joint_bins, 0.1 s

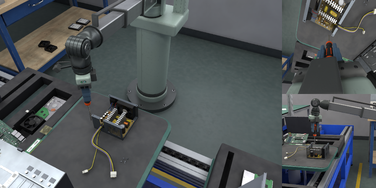R joints -10 102 230 234 -1 -98 -119, 994 160 202, 6 0 -100, 78 62 5, 27. Camera 1458 640 855, -62 -32 -72, -46 89 -1

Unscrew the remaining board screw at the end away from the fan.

128 127 128 128 128 129 144 1
